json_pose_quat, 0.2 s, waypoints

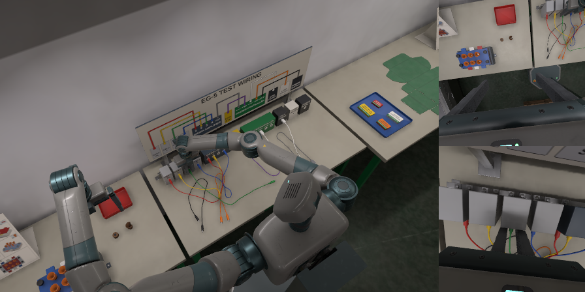R 708 120 56, 1 0 -100, -1 -100 0, 21. L 428 551 542, 0 0 -100, 0 -100 0, 128. Base. Camera -138 386 1513, 50 -28 -82, -53 -85 -4
{"right": {"position": [0.708, 0.120, 0.056], "rotation": [0.002, 1.000, -0.006, 0.003], "gripper": 0.021}, "left": {"position": [0.428, 0.551, 0.542], "rotation": [0.001, 1.000, 0.001, -0.001], "gripper": 0.128}, "base": [0.000, 0.000, 0.000]}

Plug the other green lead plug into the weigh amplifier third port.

{"right": {"position": [0.694, 0.117, 0.076], "rotation": [0.002, 1.000, -0.005, 0.001]}, "left": {"position": [0.427, 0.551, 0.542], "rotation": [0.000, 1.000, 0.001, 0.000]}}
